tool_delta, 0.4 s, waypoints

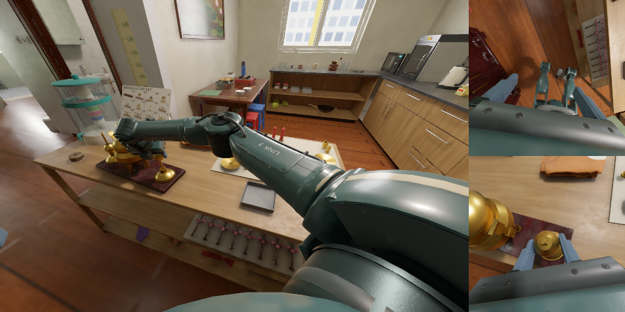R -315 378 523, -6 82 57, 99 0 10, 45. L -299 161 44, 0 100 0, 80 0 60, 110. Base. Head -37 36. Camera 517, 0 59 81, 100 0 0

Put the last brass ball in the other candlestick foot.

R476500534500500500494 L500500500 B500500500 E501500
